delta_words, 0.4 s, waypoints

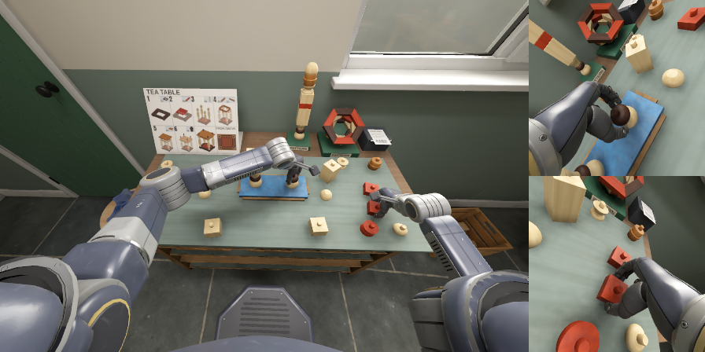R 428 604 324, 0 100 0, 33 0 94, 48, tips 15 14 125, 23 77 126, 7 78 125, -10 41 65, -21 39 59. L 112 548 432, 0 100 -3, -53 -2 -85, 45, tips 14 -15 124, 24 -76 125, 5 -76 125, -10 -43 56, -22 -41 51. Base. Camera 636, 0 78 62, 100 0 0

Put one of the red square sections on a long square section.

R left 1 up 9 ccw 1 close 17t501528494i499485497m500487496r500500496l501501496 L up 10 open 15t501509500i500489500m501488500r500501507l501501505 B499500500
